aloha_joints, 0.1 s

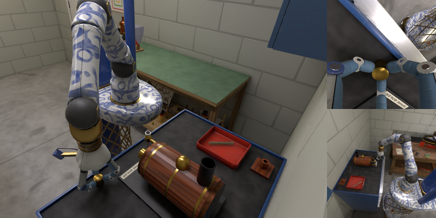R joints 60 34 13 96 -9 51 -148, 375 -373 16, 0 0 -100, -26 97 0, 24, tips 0 -22 133, 16 9 134, -17 10 134. Torso joints 586. Base. Camera 745 -538 540, -52 64 -57, 76 65 5
[1.041, 0.597, 0.231, 1.680, -0.163, 0.885, -2.580, 0.17, 0.000, -0.022, 0.133, 0.016, 0.009, 0.134, -0.017, 0.010, 0.134, 0.586, 0.000, 0.000, 0.000]

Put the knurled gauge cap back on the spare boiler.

[1.042, 0.598, 0.231, 1.680, -0.163, 0.885, -2.580, 0.05, 0.000, -0.013, 0.127, 0.004, 0.002, 0.123, -0.003, 0.002, 0.123, 0.586, 0.000, 0.000, 0.000]
